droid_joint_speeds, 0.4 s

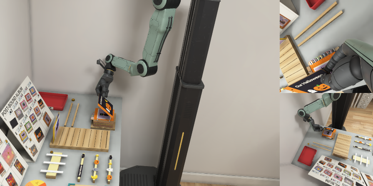R joints 52 4 78 32 -108 18, 359 -116 139, -15 95 -28, 43 -19 -88, 0, tips 18 49 148, 22 63 150, 8 53 76, -13 51 68. Torso joints 826. Base. Camera 315 1598 1071, -9 -88 -46, -99 4 12

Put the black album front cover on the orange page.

[-0.35, 0.42, -0.71, -0.56, -0.10, 0.60, 1.00, 0.000, 0.000, 0.000, 0.000, 0.000, 0.000, 0.000, 0.000, 0.000, 0.000, 0.000, 0.000, 0.000, 0.000, 0.000, 0.000]
